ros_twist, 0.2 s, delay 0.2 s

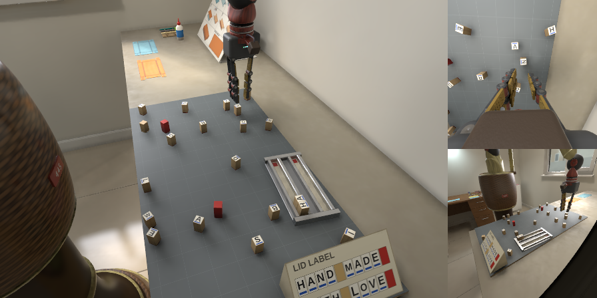R 634 321 106, 0 -1 -100, 98 20 0, 28. Camera 443 -407 522, 14 75 -65, 98 -20 -2

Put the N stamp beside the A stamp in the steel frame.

twist: {linear: {x: 0.001, y: 0.015, z: -0.027}, angular: {x: -0.01, y: -0.01, z: 0.02}}
gripper: {position: 0.028}
